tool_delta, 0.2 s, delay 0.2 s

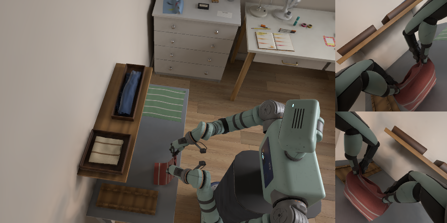R 76 1142 507, -20 96 -21, -98 -21 -4, 0, tips 14 34 106, 18 44 106, 2 39 106. L 64 1142 419, -13 96 26, 93 21 -30, 0, tips 11 -31 105, 15 -43 106, 2 -40 106. Base. Camera 2111, 3 83 55, 100 -4 0

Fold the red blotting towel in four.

R505455514504500501500t501523491i498485494m502493496 L504544514496500499500t503478491i501514494m502507496 B500500500
